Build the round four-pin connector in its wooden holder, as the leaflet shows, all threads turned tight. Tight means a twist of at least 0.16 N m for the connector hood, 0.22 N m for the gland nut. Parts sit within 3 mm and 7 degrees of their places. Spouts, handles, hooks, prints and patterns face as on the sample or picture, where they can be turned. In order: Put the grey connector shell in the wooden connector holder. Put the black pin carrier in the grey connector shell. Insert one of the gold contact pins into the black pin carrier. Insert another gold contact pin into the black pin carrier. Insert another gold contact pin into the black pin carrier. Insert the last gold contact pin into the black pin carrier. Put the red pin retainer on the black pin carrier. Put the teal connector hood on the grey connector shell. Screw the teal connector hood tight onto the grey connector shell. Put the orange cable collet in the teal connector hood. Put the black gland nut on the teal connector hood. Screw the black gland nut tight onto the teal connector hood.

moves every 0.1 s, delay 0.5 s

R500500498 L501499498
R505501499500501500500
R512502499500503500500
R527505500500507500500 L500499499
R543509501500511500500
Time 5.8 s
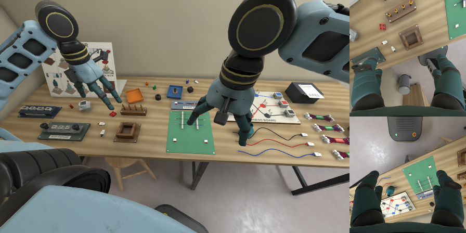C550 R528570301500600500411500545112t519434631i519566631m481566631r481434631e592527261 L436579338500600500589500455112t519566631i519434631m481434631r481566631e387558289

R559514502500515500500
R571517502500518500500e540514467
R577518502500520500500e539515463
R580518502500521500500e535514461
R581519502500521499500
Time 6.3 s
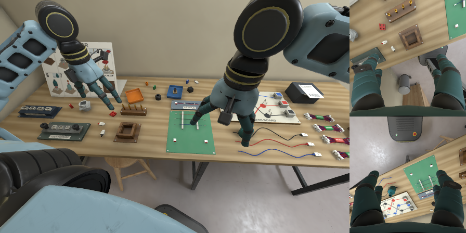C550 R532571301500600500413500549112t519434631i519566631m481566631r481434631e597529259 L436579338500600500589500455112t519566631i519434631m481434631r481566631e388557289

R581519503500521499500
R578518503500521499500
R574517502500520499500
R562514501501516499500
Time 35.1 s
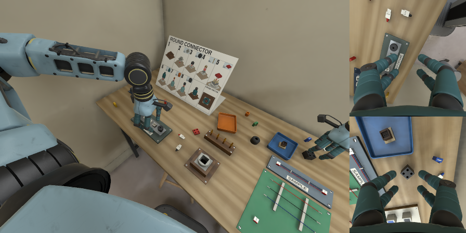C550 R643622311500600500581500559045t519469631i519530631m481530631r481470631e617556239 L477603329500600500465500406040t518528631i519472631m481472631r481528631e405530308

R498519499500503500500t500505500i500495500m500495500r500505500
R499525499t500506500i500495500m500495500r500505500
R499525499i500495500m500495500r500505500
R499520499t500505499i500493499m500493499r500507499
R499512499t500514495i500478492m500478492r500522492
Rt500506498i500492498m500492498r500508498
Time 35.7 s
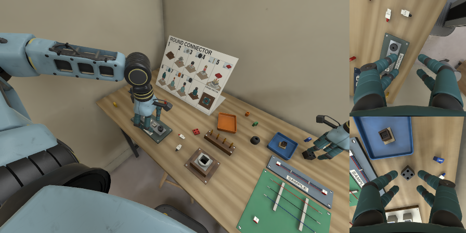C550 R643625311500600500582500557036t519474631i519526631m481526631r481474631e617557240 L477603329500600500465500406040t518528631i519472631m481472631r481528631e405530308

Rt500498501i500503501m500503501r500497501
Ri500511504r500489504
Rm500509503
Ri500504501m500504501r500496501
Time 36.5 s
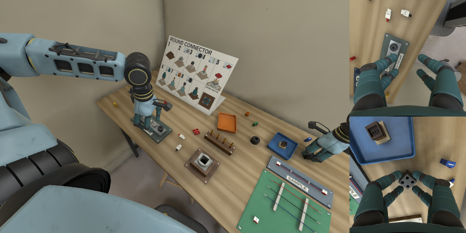C550 R643633311500600500583500556024t519480631i519520631m481520631r481480631e616560241 L477603329500600500465500406040t518528631i519472631m481472631r481528631e405530308

Rt500505500i500495500m500496500r500505500
Rt500505500i500495500m500496500r500505500
Rt500505500i500495500m500496500r500505500
Rt500505500i500495500m500496500r500505500
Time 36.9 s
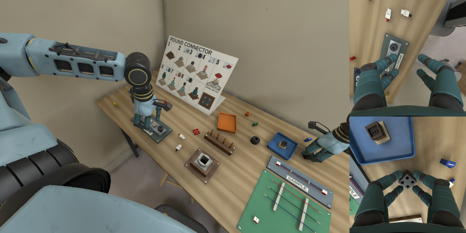C550 R643633311500600500583500556016t519484631i519517631m481516631r481483631e616560241 L477603329500600500465500406040t518528631i519472631m481472631r481528631e405530308

Rt500501500i500499500m500498500r500505500
Rt500504498i500494497m500495498r500506497
Rt500509495i500485493m500486493r500514493
Rt500514493i500479489m500479490r500520489
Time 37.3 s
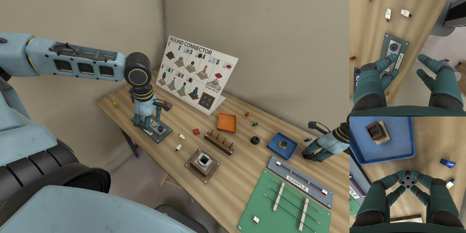C550 R643633311500600500583500556006t519489631i519512631m481513631r481488631e616560241 L477603329500600500465500406040t518528631i519472631m481472631r481528631e405530308

Rt500510495i500484492m500484492r500515492
Rm500485493
hold
hold
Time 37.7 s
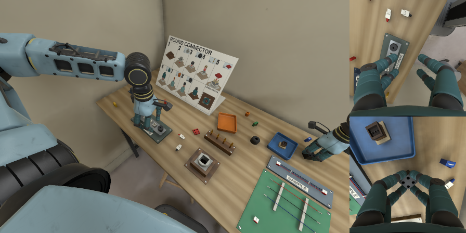C550 R643633311500600500583500556003t519492631i519510631m481511631r481491631e616560241 L477603329500600500465500406040t518528631i519472631m481472631r481528631e405530308

R499487499
R498474499
R492458499500498500500
R482450498500496500500e507476490
R464457496500491500500i500484492m500484492r500516492
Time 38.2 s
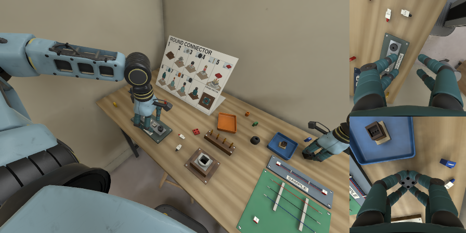C550 R643633311500600500583500556000t519493630i519509630m481510630r481492630e616560241 L477603329500600500465500406040t518528631i519472631m481472631r481528631e405530308

R447472495500487500500t499511495i500482491m500482491r500518491
R431486493500482501500t499512494i500479489m500480489r500520489
R421493493500480501500t499513493i500478488m500479488r500521488
R416496492499479501500
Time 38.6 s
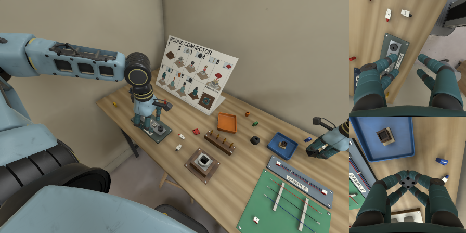C550 R641622311500600500582500558000t519493630i519509630m481510630r481492630e617556238 L477603329500600500465500406040t518528631i519472631m481472631r481528631e405530308

R414498492499478501500m500479489e498497505
R413498492499478501500e495495512
R413498492500478501500
R413498491500478501500
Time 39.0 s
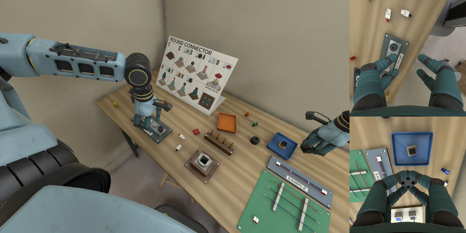C550 R622615310501600501571499571000t519493630i519509630m481510630r481492630e620552233 L477603329500600500465500406040t518528631i519472631m481472631r481528631e405530309

R413498491499478501500
R413499491499478501500
R413499492499478501500e476498540
R413499492500478501500e471496542
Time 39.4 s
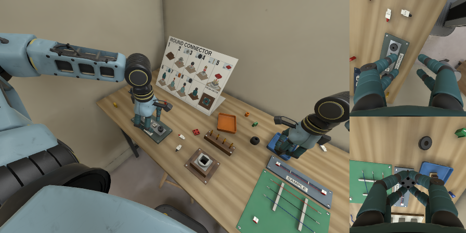C550 R594615307501600500552499586000t519493630i519509630m481510630r481492630e619551235 L477604329500600500465500406040t518528631i519472631m481472631r481528631e405530309

R414498492500478501500 Le501499501
R418498491500479501500
R425498492500480501500
R440503493500484502500
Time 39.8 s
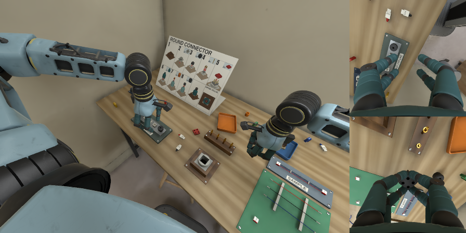C550 R567614305501600500530500595000t519493630i519509630m481510630r481492630e614551246 L477603329500600500465500406040t518528631i519472631m481472631r481528631e405530309

R458508495500489502500
R476513496
R489514498500497501500
R496511498t499512494
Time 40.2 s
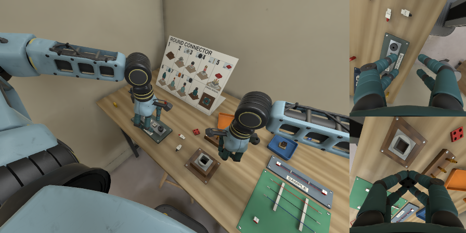C550 R541614303501600500507500600000t519493630i519509630m481510630r481492630e602549259 L477604329500600500465500406040t518528631i519472631m481472631r481528631e406530309

hold
hold
hold
hold
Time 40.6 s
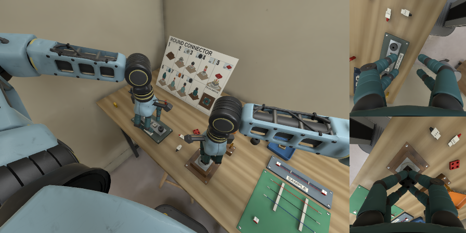C550 R530617302500600500497500600000t519493630i519509630m481510630r481492630e596551265 L477604329500600500465500406040t518528631i519472631m481472631r481528631e406530309

R501499499
hold
hold
hold
hold
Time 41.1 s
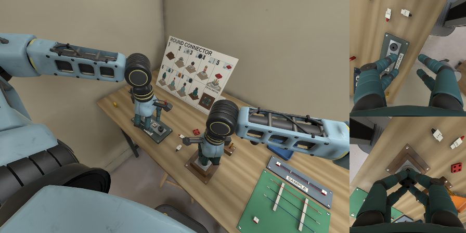C550 R529618302500600500496500600000t519493630i519509630m481510630r481492630e595552265 L477604329500600500465500406040t518528631i519472631m481472631r481528631e406530309

R500501498
R501502498
R501504498501500500500
R501505499
R500506499
R500506499
R500506499
R501506499
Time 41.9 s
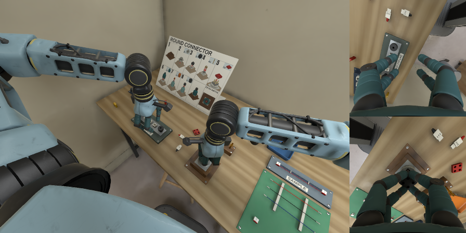C550 R530619301500600500496500600000t519493630i519509630m481510630r481492630e596552265 L477604329500600500465500406040t518528631i519472631m481472631r481528631e406530309

R501506499
R501506498
R500506498
R500506498
